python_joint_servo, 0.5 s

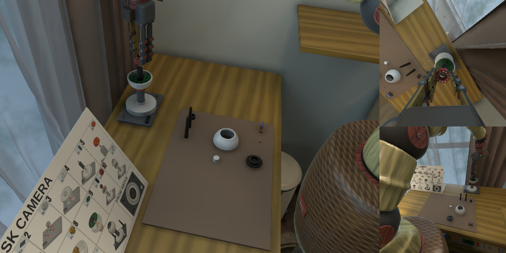R joints 31 45 17 53 0 66 -82, 695 -394 234, -1 1 -100, 78 -63 -1, 35. Torso joints 271. Camera 541 537 829, -2 -72 -69, -100 -4 6
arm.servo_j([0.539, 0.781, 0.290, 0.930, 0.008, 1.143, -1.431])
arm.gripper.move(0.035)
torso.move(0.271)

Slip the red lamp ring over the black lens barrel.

arm.servo_j([0.540, 0.808, 0.297, 0.917, 0.007, 1.109, -1.432])
arm.gripper.move(0.025)
